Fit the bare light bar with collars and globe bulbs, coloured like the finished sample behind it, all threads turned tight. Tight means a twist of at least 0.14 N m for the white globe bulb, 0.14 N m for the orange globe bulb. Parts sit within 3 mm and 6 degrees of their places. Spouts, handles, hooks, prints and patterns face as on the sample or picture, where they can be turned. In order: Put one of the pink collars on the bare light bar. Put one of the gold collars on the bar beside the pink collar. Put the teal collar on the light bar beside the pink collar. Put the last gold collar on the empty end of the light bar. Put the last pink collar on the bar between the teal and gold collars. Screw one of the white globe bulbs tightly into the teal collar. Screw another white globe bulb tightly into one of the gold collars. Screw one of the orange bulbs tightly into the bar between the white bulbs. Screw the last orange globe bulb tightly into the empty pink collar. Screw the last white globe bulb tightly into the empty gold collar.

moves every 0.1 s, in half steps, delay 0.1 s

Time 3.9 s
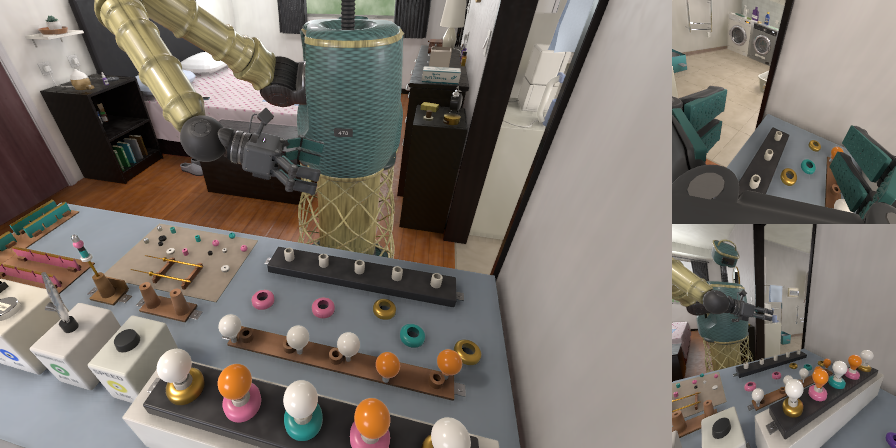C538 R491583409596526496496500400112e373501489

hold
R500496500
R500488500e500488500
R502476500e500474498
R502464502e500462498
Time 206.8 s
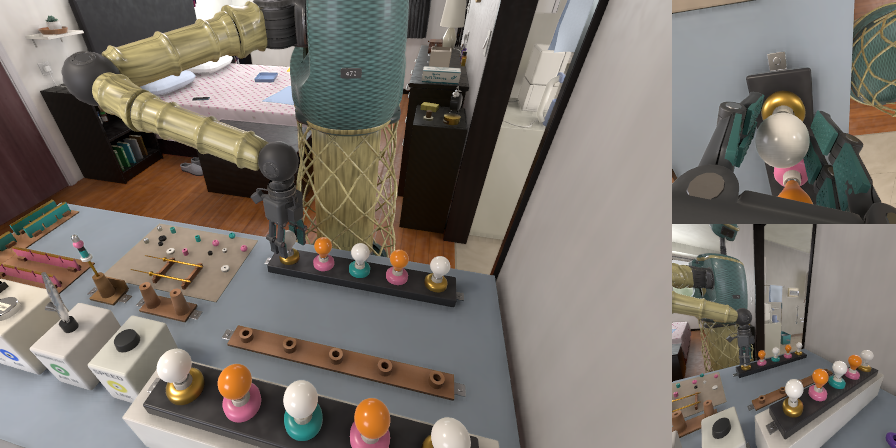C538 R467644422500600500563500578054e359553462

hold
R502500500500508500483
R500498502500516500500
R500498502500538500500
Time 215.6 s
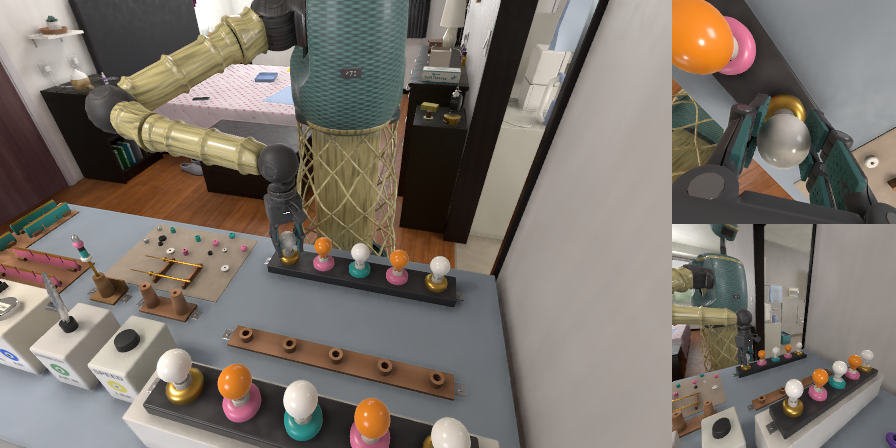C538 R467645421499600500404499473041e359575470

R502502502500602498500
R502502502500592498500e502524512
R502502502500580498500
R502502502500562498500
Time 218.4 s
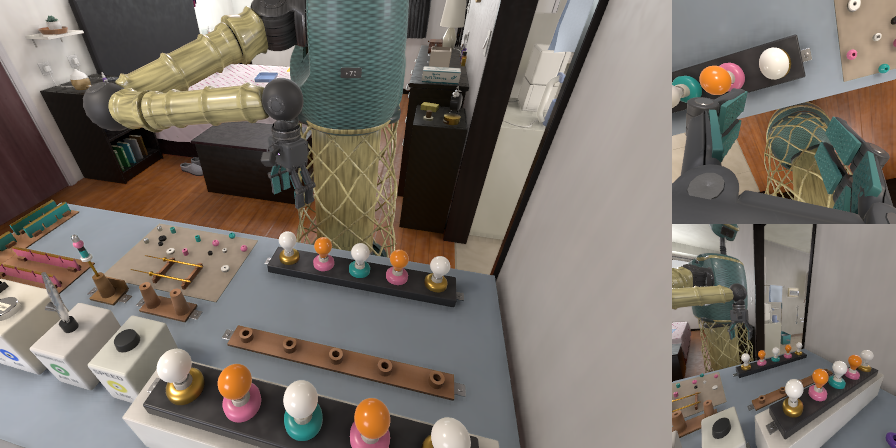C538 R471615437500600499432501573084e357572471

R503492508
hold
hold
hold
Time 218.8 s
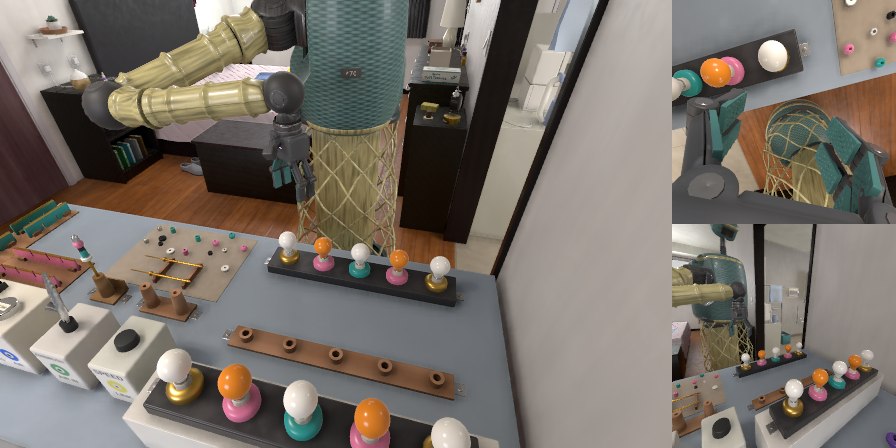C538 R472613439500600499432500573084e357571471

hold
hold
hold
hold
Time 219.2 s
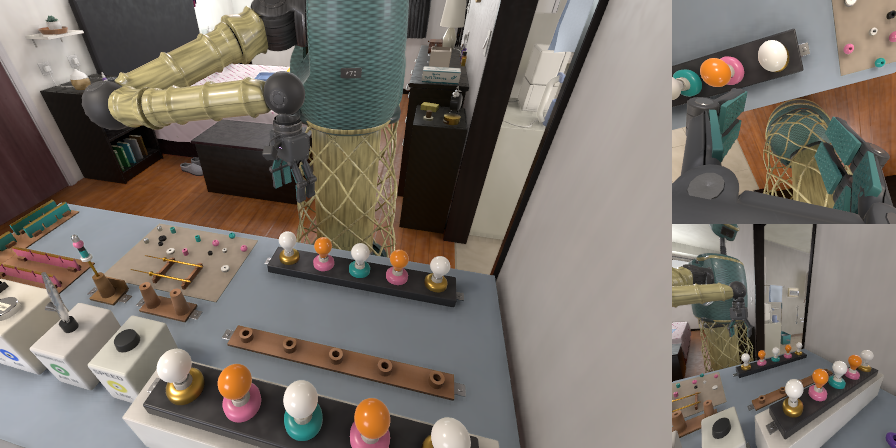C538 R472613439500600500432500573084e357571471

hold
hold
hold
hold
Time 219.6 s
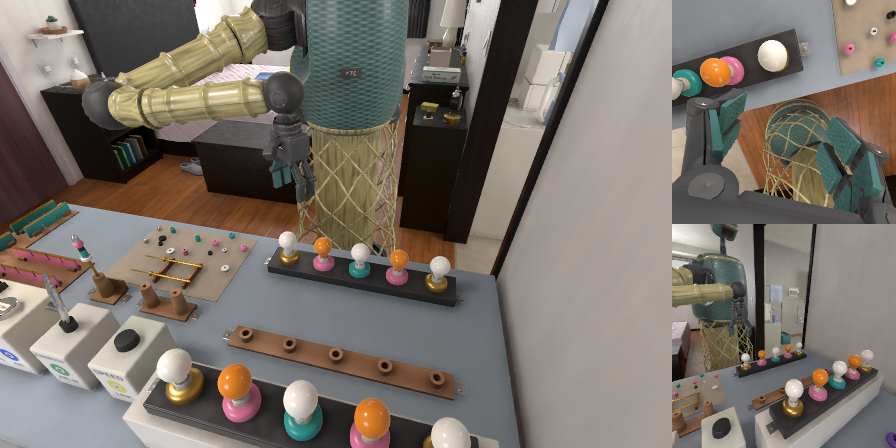C538 R472613439500600500432500573084e357571471

done
